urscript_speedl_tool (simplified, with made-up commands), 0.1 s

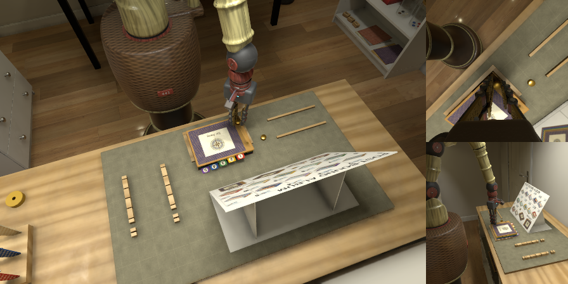R 59 770 560, 1 100 -1, 92 -1 -40, 18. Base. Camera 831, -3 85 52, 100 4 0

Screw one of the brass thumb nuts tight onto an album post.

speedl(in_tool([0.000, 0.000, 0.000, -0.01, 0.00, 1.93]), a=5)
rq_move(255)
set_base([0.000, 0.000, 0.00])
